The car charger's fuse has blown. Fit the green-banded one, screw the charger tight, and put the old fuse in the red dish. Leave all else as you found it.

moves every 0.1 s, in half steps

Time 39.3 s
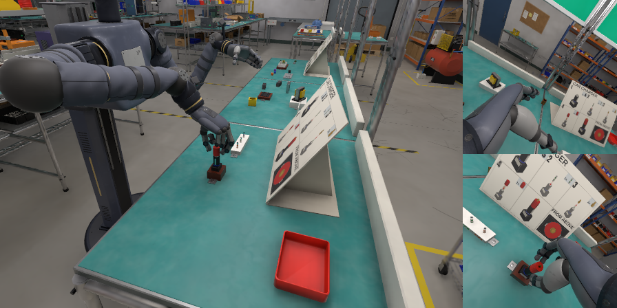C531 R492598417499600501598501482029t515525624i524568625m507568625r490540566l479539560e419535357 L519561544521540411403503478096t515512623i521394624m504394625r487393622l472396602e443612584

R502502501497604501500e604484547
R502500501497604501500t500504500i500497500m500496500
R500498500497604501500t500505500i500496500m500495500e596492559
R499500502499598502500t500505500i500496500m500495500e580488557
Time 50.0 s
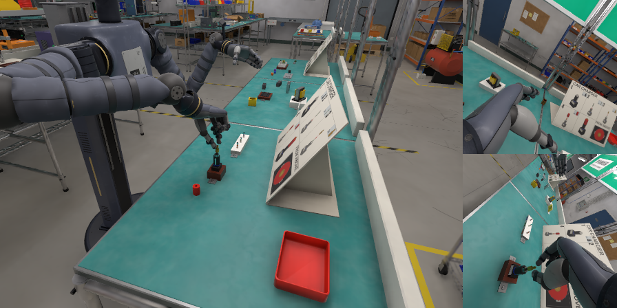C531 R492593417531595491550491586004t515533624i516559625m506544574r490540566l478539559e403541353 L519561544521540411403502478096t515512623i521394624m504394625r487393622l472396602e443612584

R499518502
R500512500t500499500
R500506500
hold
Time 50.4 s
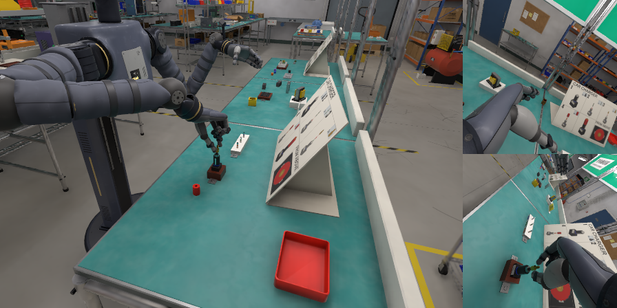C531 R492595418531595491550491586006t515532625i515562626m506544575r490540566l478539560e404542353 L519561544521540411403502478096t515512623i521394624m504394625r487393622l472396602e443612584

hold
Rt500506500i501494500
hold
Rt500506500i501494500
Rt500505500i501494500
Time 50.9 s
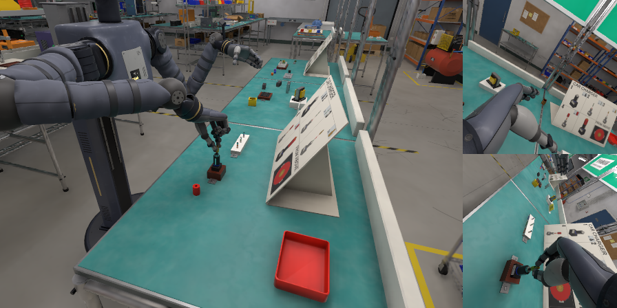C531 R492595418531595491550491586000t515537625i516557626m506544575r490540566l478539560e404542353 L519561544521540411403502478096t515512623i521394624m504394625r487393622l472396602e443612584

Rt500501500i500496500
Rt501505498i501494498m500500499r500500499l501500499
Rt501507497i501493497m500500497r500500497l501500497
Rt501509498i501495498
